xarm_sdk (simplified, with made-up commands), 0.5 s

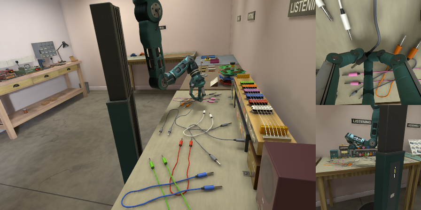R 334 139 69, 4 2 -100, -55 84 0, 6, tips 0 -19 154, 7 4 148, -6 4 148. Base. Camera 120 -963 505, -4 92 -38, 100 0 -10
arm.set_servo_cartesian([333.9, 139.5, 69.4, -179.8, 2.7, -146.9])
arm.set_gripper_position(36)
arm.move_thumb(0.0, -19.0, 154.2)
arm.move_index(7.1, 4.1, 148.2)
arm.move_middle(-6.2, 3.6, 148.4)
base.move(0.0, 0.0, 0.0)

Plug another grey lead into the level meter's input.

arm.set_servo_cartesian([341.5, 151.8, 69.0, -179.3, 4.3, -151.4])
arm.set_gripper_position(0)
arm.move_thumb(0.0, 0.0, 145.3)
arm.move_index(-1.9, -0.9, 143.3)
arm.move_middle(2.7, -1.4, 142.4)
